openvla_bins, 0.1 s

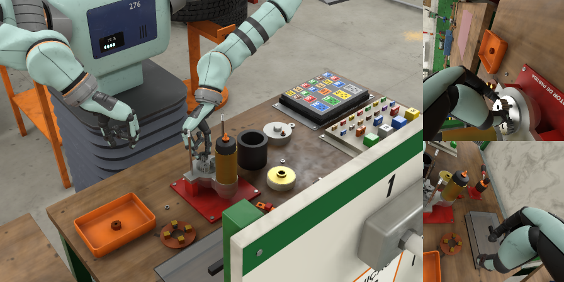R -167 3 911, 4 80 60, 98 9 -18, 14, tips 12 21 105, 13 58 105, 5 37 62. L -21 27 1139, 29 92 26, 79 -39 48, 8, tips 13 -25 104, 13 -54 105, 5 -37 53. Base. Camera 795, -3 -80 -60

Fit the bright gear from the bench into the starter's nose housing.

128 128 128 128 128 128 46 128 128 128 128 128 128 128 128 128 128 130 129 128 129 127 0 127 128 128 128 128 128 128 128 128 128 128 128
